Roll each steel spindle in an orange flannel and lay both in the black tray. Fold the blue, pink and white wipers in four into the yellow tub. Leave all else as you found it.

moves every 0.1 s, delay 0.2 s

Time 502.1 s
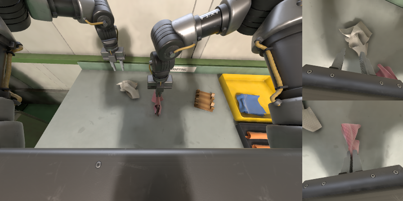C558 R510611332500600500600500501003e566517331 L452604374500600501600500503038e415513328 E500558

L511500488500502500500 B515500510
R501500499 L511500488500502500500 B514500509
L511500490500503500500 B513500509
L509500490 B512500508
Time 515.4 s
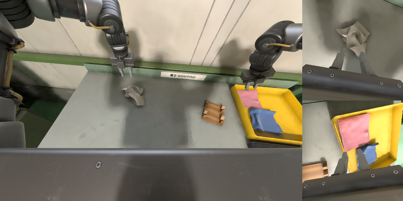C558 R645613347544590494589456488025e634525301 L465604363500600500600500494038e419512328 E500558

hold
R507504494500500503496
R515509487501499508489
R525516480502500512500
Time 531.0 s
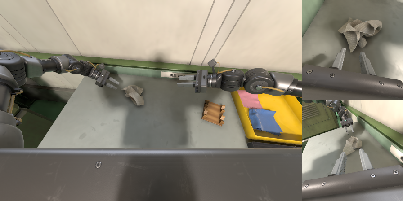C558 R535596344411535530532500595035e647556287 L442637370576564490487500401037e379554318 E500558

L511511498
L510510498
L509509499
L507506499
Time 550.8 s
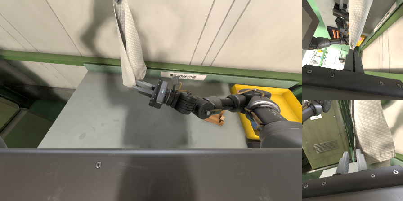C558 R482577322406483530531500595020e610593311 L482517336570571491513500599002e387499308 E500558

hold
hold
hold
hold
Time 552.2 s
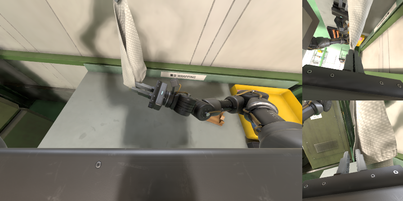C558 R482577320406483530531500595017e609595310 L482517336570571491513500599002e387499308 E500558

Re499499502
hold
hold
hold
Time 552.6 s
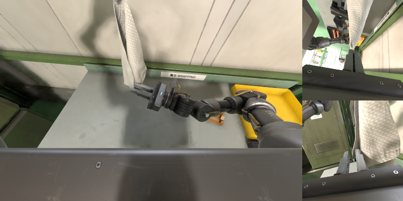C558 R481577319406482530531500595017e608595311 L482516336570571491513500599002e387499308 E500558

hold
hold
hold
hold
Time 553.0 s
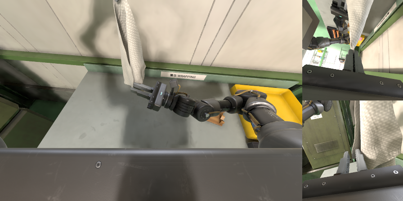C558 R481577319406482530531500595017e608595311 L482516336570571491513500599002e387499308 E500558

hold
hold
hold
hold
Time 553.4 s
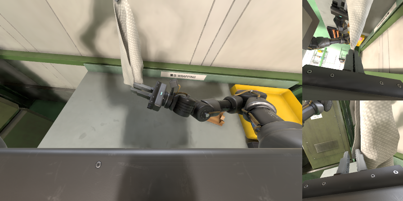C558 R481577319406483530531500595017e608595311 L482516336570571491513500599002e387499308 E500558

hold
hold
hold
hold
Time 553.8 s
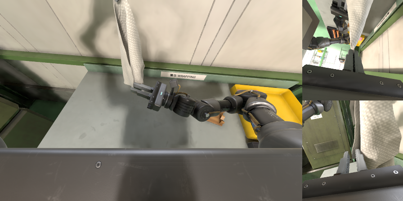C558 R481577319406483530531500595017e608595311 L482516336570571491513500599002e387499308 E500558

hold
hold
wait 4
R499500501500500500495
R499500502500500500491
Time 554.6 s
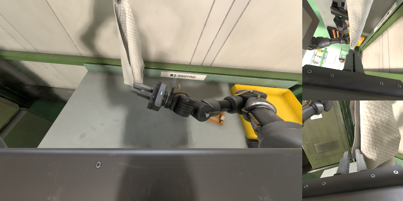C558 R481577319406483530531500595017e608595311 L482516336570571491513500599002e387499308 E500558

R499500503
R499499504500500500491
R499499503
R499499502
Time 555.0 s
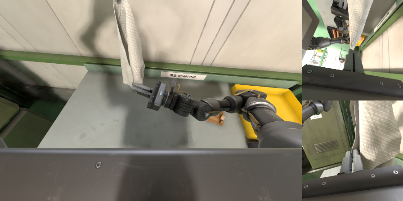C558 R481577320406483530531500595007e608595311 L482516336570571491513500599002e387499308 E500558

R500500501
R500500501
hold
hold
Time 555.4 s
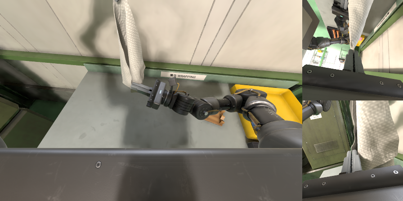C558 R480577321406482530531500595002e607594312 L482516336570571491513500599002e387499308 E500558

hold
hold
hold
hold
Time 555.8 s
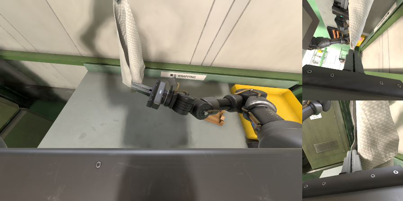C558 R480577321406483530531500595002e607594312 L482516336570571491513500599002e387499308 E500558

R501499500500500498500 L496500501500498501500
R502499500499499495500 L491500501500495503500
R502499501498499491500 L485500501500492504500
R502498501498499489500 L482501501500490505500
R502498501498498489500 L481502502500490505500e490492486
R503498501498498489500 L481503501500489506500e490489483
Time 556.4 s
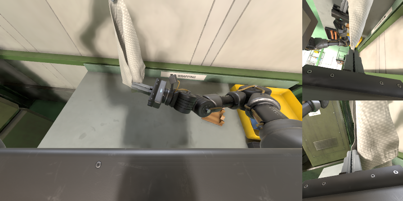C558 R481577321405489529530499595002e609589314 L478517337568573495507500600002e386497305 E500558

R503498501498498488500 L481504501500489506500e490489482
R503498501498499488500 L482504501500490505500e492492485
R503498501498499488500 L482504501499490505500e493492485
R503499501498498488500 L482506500499489505500e494491484
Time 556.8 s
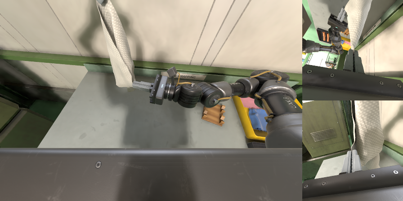C558 R482576322404505527527497596002e611572320 L471518338562578506491500600002e382494299 E500558

R503498502498498488500 L483507500499489506500e495492485
R503498501498499488500 L483507500499490506500e495492486
R503498501499499488500 L483507500499490505500e496491486
R503498501499498488500 L484507500499489505500e496494488
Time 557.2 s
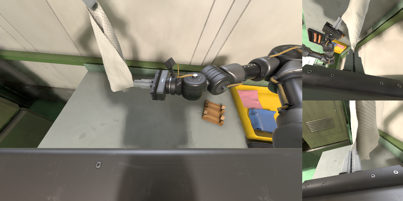C558 R483575322406522525524496597002e611551324 L463520338555582513476500597002e379491293 E500558

R503498502498498488500 L484509499498489505500e498496491
R503498502498499488500 L485509500498490505500e498494490
R503498501498499488500 L485509500498490505500e499492489
R503498501498499489500 L486510499498489505500e499494491
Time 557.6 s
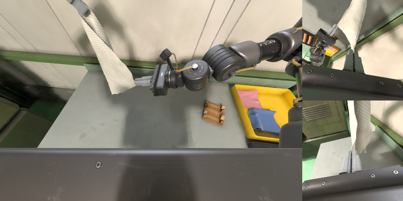C558 R485574323410538522522494597002e607531324 L456524338546586519462500592002e377488288 E500558

R504498501498499489500 L486511498497489505500e499497494
R504498502498499488500 L486511499497490505500e500495493
R503498502498498488500 L487512499497490504500e501493491
R502498501498498488500 L487512499497489504500e501495493
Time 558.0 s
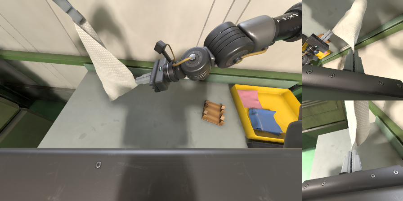C558 R486574324417553520519494598002e602515322 L450528338537590523448500586002e377486285 E500558

R503498500498498488500 L488513498497489504500
R503498501499499489500e484473491 L488513498497490504500
R503498501499499489500 L489514498496490504500e502496497
R503498502498498488500 L489514498496489504500e504493495
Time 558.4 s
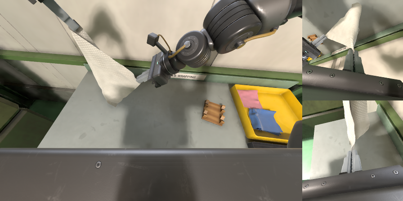C558 R487573324428567516516494599002e596503319 L445533337528593524436500577002e377484282 E500558

R503498501498498488500 L490514498496489504500e504495497
R503498501498499489500 L490514498496490504500e502499501
R503498501498499489500 L490515498496490503500e501501504
R503498502498498488500 L491516498496490503500e501501505
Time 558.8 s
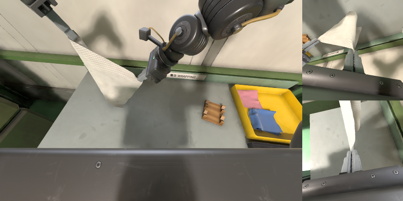C558 R488572325439578513513494599002e589493315 L440539336519596522425500566002e378482281 E500558

R503498502498498488500 L492516498496490503500e502501505
R503498501498499489500 L492517497496489503500e504499503
R503498501498499489500 L493517496496489503500e505496500
R503498501499498489500 L494516496495490503500e505497502
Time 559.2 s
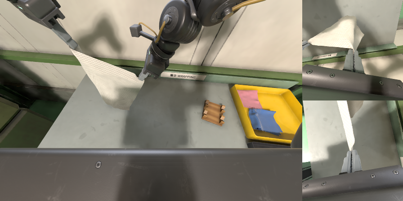C558 R490572326453588509510495599002e581487312 L436546336512597519416500555002e379483283 E500558

R503499501498498488500 L494517497495490502500e504501506
R503499501498499488500 L494518497495489502500
R503498502498499488500 L495519497495489502500
R503498501498498488500 L496518497495490502500
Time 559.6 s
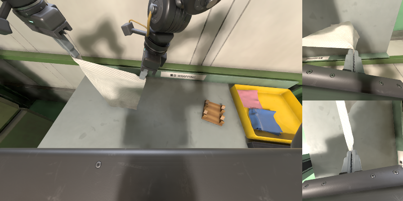C558 R491571326468594506507496600002e572482310 L433553334506599514409500542002e381482285 E500558

R504498501499498489500 L497518496495490502500
R504499501499498489500 L498518496496490501500
R503498502498499489500 L498518496496490501500
R502499501498499490500 L498516497496491501500
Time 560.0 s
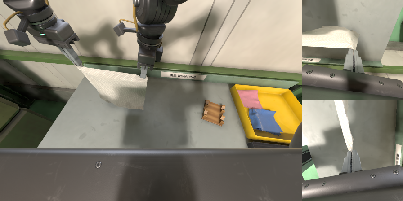C558 R492570327484599503505498600002e562479307 L432561333502600507404500527002e382485289 E500558

R502499501499499492500 L499513498496493501500
R503499500500499494500 L500509498498496501500
L501504499499498500500
hold
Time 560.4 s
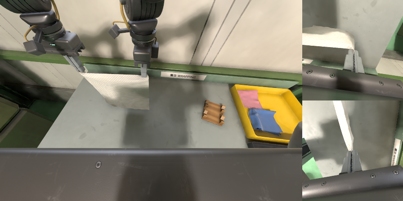C558 R493569327497600500503500600002e553477304 L431568332500600501401500515002e382488293 E500558

R501500500
hold
hold
hold
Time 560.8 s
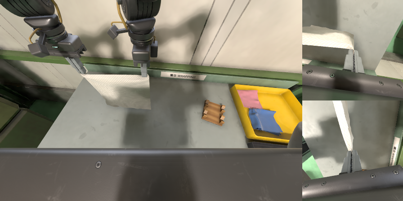C558 R493569327500600500502500600002e551477303 L431569331500600500401500513002e382488294 E500558

hold
hold
hold
hold
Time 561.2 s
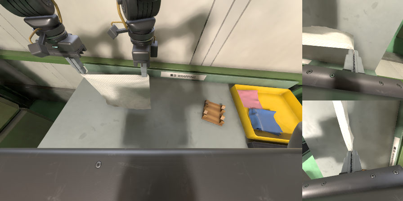C558 R493569327500600500502500600002e551477303 L431569331500600500401500513002e382488294 E500558

hold
R500505499 L499504499500500501500
R500509498 L500509499
R500515499499500499500 L500514501
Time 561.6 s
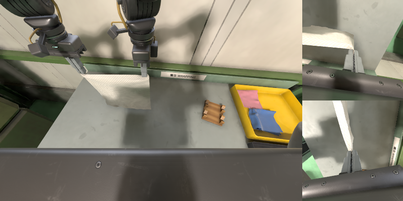C558 R493569327500600500502500600002e551477303 L431569331500600500401500513002e382488294 E500558

R501518502 L500517504e501506508
R501519507 L500518508e503506509
R501516510 L500516512
R502514514 L501513515
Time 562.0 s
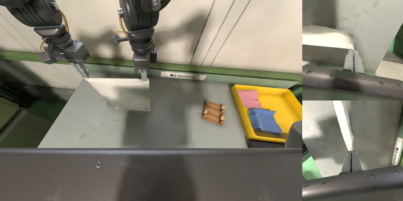C558 R493576328500600500503500600002e550480306 L431576332500600500401500513002e382491296 E500558

R502512516 L501512516
R501512517 L501511517
R501512517 L500511518
R501511517 L500511518
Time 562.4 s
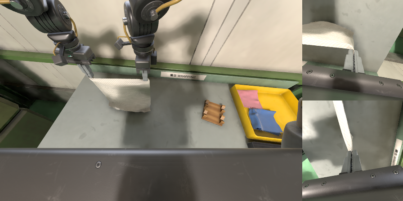C558 R494581333500600499503501600002e549484310 L432582338500600500401500513002e384494301 E500558

R502511517 L501511517
R502512517 L501511516
R502512517 L501511517
R502512516 L501511517
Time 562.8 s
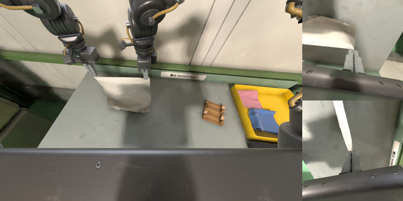C558 R494586340500600499503501600002e547488313 L432586345500600500401500513002e387497306 E500558

R502512517 L501511517
R501512517 L500512517
R502512517 L500512517
R502513516e498516510 L500512516e505514512
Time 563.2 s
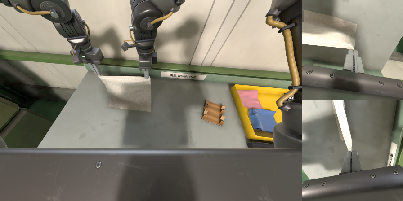C558 R495591347500600499502501600002e545493316 L433591352500600500401500513002e390501311 E500558

R502513516e498517510 L501512516
R502514516 L501513516
R502513516e496516509 L501513516
R501513516e498518510 L500512515
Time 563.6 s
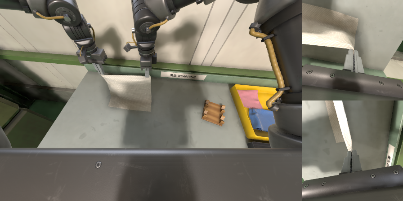C558 R495596354500600499502501600002e544499320 L433596359500600500401500513002e393506316 E500558

R501513516e497518509 L500512516
R502513516e497519508 L500513516
R502513516e497520508 L500513516
R502513516e497521508 L501512516e508515510
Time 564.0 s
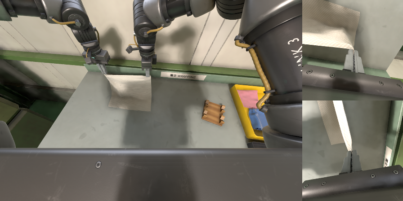C558 R495602361500600499502501600002e542506324 L433602366500600500401500513002e397510320 E500558

R502513516e495520507 L501511516e507518510
R502513516e494519505 L500512516
R502513516e493520505 L500512516
R502512516e492519504 L500512516
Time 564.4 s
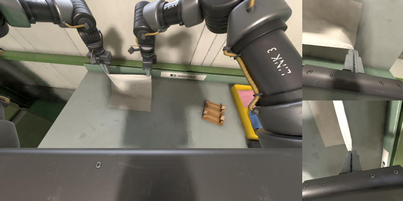C558 R496607367500600499503501600002e541515327 L434607372500600500401500513002e400516324 E500558

R502512516e491519503 L501512516
R502512515 L501511515
R502511514 L500510514
R501508511 L500507511
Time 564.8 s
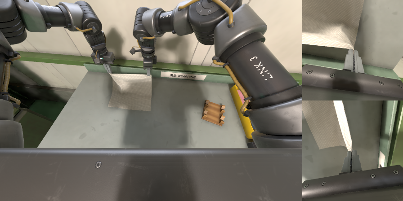C558 R496613374500600499503501600002e538523328 L434613379500600500401500513002e405521328 E500558

R501505507e494512501 L500505507
R502503504 L500502503
hold
L499500500
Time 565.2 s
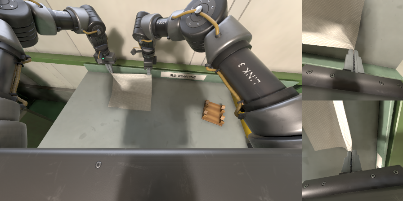C558 R496616377500600499502501600002e534528329 L434616383500600500401500513002e409525330 E500558

hold
hold
R500500495501500500500 L499499496
R500500490 L499499491501500500500
R500499485502500499500 L499499485502499500500
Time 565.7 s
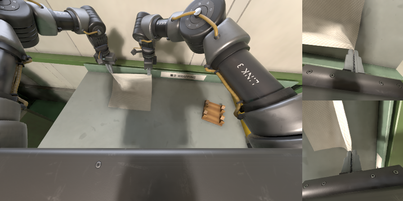C558 R497616378500600500503500600002e534529329 L434616383500600500401500513002e410525330 E500558

R499498481503500499500 L499499481502499500500
R499498479504500500500 L498500480502499500500
R499499479503500500500 L498500480502499500500
R499500480503500500500 L498501480502499500500
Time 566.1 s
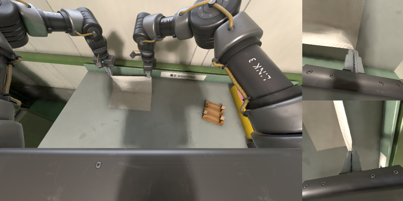C558 R496616371501600503503497600002e539526330 L434616377500600503401500512002e403524328 E500558

R499501480504500500500 L499501480503499500500
R499501480505500499500 L499502481503498500500
R499502480505500499500 L498502481503498500500
R499503481505500499500 L498503481504498499500e485498491
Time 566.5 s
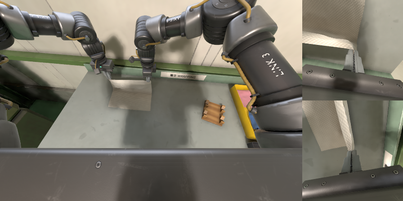C558 R495616363500600509503491600002e546523330 L433617369500600506401499511002e395523324 E500558

R499504481505500500500 L499504481504499499500
R500505481506500500500 L499505481504499500500
R500506481506500499500 L499506482503499500500
R500508482506500499500 L499508483503499500500
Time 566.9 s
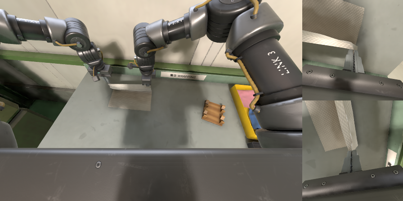C558 R495617355501599517503483599002e547522331 L433618361501599512400500509002e389523321 E500558

R499509482506500499500 L499509483503499499500
R499510482506500500500 L498510483504499499500
R499510483506500499500 L499510484504499500500
R499511484505500499500 L499511485503499500500
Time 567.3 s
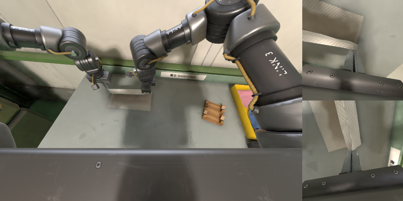C558 R494621347502597526503474597002e546522330 L433622354501599517400500507002e384525318 E500558

R500512485505500499500 L499512485503500500500
R500513486505500500500 L499513486503500500500
R499514486506500500500 L499514487503500500500
R499515487506500499500 L499515487503500500500
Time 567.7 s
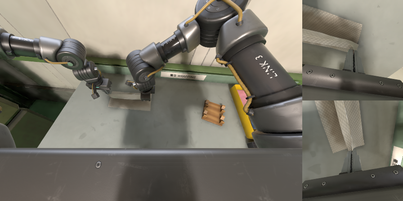C558 R494626341502594533503467594002e541525330 L432626347501598522400500507002e381528317 E500558

R500515488505500499500 L499515488503500500500
R500516488505500499500 L499515489503500500500e494520499
R500517489505500500500 L499515490503500500500
R500516491505500500500 L499515491503499500500
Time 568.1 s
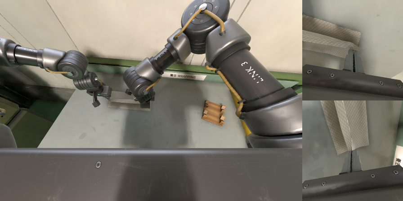C558 R494632335502592540502460592002e534529329 L432633342502597526400500507002e379533317 E500558

R500514492504500499500 L499514492503499500500
R500511494503500499500 L500511494502500500500
R500508495 L500507496
R501504498501500500500 L500504498
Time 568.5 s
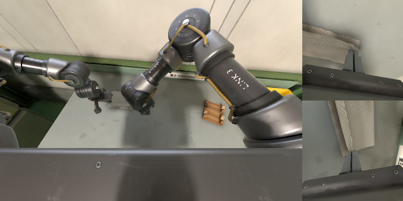C558 R493638332503589546502454589002e527535327 L431639339502595530400500506002e377541317 E500558

hold
hold
hold
R500502498 L499502497
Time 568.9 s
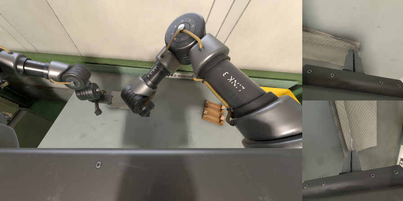C558 R493640331503588547502453588002e525537327 L432640338502595530400500506002e377543317 E500558

R500504496 L499504496
R500506495 L500505495
R500506495 L500505495
R500506495 L500506495501500500500
R500505495 L500505495
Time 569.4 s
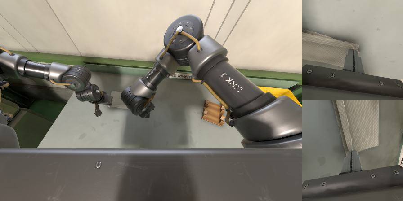C558 R493641330503588547502453588002e524539326 L431642337502595530400500506002e377544317 E500558

R500505496 L500505495
R500505496500500500510 L499505495500499500510
R500503497500500500506 L499503496500499500506
R500501497500500500510 L499500497500500500510
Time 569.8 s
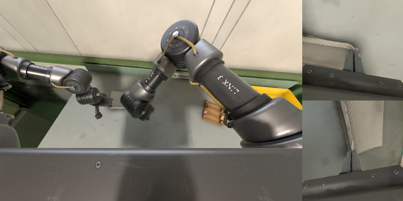C558 R493644328503588547502453588002e522541326 L431644335502595531400500506002e377546317 E500558

R500499498
R500499498500500500507 L499499498500500500508
R500498498e499504500 L499499498
L499499498500500500504
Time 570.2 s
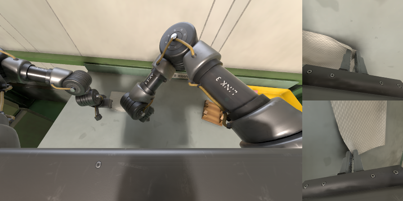C558 R493644327503588547502453588012e522542325 L431645333502595531400500506012e376547316 E500558

R500499498 L499499499
L499499499
R500499499
R500499499501500500503
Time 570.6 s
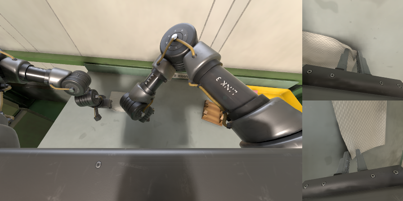C558 R493644326503588547502453588018e522542325 L430644333502595531400500506022e376547316 E500558

hold
R500500500
hold
hold
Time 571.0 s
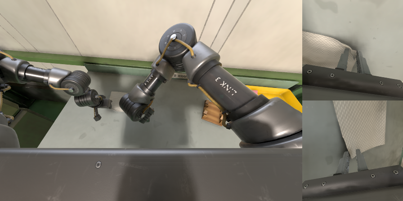C558 R493644325503588547502453588021e521542325 L430644333502595531400500506022e375547316 E500558

hold
R500492496e501495500 L500493497
R500482493499502500505e500489499 L498487494500500501503
R500473494497506501500e502473498 L495480492499501501500
R499470497494511503508e508464499 L492476491498503501500
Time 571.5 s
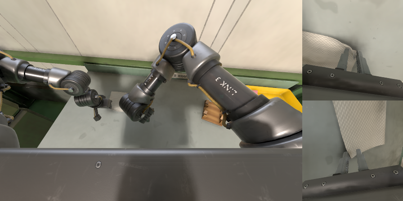C558 R493642325503588547502453588021e521541325 L430643332502595531400500506022e376546315 E500558

R499473501492514504500 L488475492496505501500
R499476504491515504504 L485476493495507501500
R500478506491515504500 L483477495494509502500
R500478506491515505504e522481504 L481478495493509502500
